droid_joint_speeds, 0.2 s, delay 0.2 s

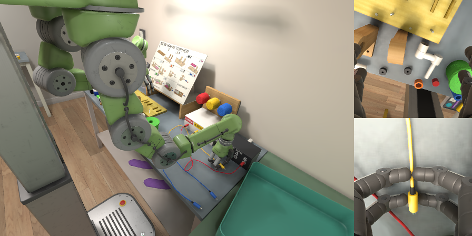R joints 14 5 20 76 135 126 130, 498 -300 -2, 0 0 -100, 99 -14 0, 0, tips 18 -9 131, 18 7 131, -18 13 131, -18 -14 131. L joints 16 -26 88 55 108 162 -158, 447 303 187, 0 0 -100, 34 -94 0, 126, tips 18 74 147, 18 -74 147, -18 -74 147, -18 74 147. Torso joints 741. Base. Camera -60 -540 635, 59 58 -56, 74 -67 7

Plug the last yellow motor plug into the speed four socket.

[0.00, -0.01, 0.01, 0.01, -0.01, 0.01, 0.00, 1.00, 0.000, 0.069, -0.059, 0.000, -0.092, -0.094, 0.000, -0.108, -0.085, 0.000, 0.108, -0.084, 0.00, 0.00, 0.00, 0.00, 0.00, 0.00, 0.00, 0.00, 0.000, 0.000, 0.000, 0.000, 0.000, 0.000, 0.000, 0.000, 0.000, 0.000, 0.000, 0.000, 0.000, 0.000, 0.000, 0.00]
